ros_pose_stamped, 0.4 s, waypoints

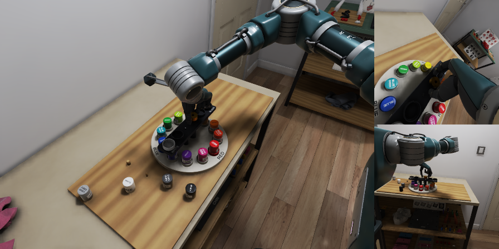R 528 -148 128, 0 1 -100, 26 -97 -1, 41, tips 15 19 124, 24 74 126, 6 76 125, -10 42 58, -22 41 53. Base. Camera 233 288 609, 42 -57 -71, -82 -58 -1
pose: {position: {x: 0.5283, y: -0.1480, z: 0.1281}, orientation: {x: -0.991, y: -0.132, z: 0.001, w: 0.004}}
gripper: {position: 0.0412}
thumb: {thumb_x: 0.0148, thumb_y: 0.0187, thumb_z: 0.1242}
index: {index_x: 0.0236, index_y: 0.0742, index_z: 0.1255}
middle: {middle_x: 0.0061, middle_y: 0.0756, middle_z: 0.1254}
ring: {ring_x: -0.0099, ring_y: 0.0419, ring_z: 0.0585}
little: {little_x: -0.0221, little_y: 0.0409, little_z: 0.0532}
base: {forward: 0.0000, left: 0.0000, turn_left: 0.000}

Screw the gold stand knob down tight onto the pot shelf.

pose: {position: {x: 0.5274, y: -0.1494, z: 0.1306}, orientation: {x: -0.826, y: -0.564, z: 0.000, w: 0.003}}
gripper: {position: 0.0424}
thumb: {thumb_x: 0.0150, thumb_y: 0.0176, thumb_z: 0.1242}
index: {index_x: 0.0236, index_y: 0.0751, index_z: 0.1255}
middle: {middle_x: 0.0061, middle_y: 0.0756, middle_z: 0.1253}
ring: {ring_x: -0.0099, ring_y: 0.0409, ring_z: 0.0643}
little: {little_x: -0.0217, little_y: 0.0398, little_z: 0.0582}
base: {forward: -0.0008, left: -0.0009, turn_left: -0.001}
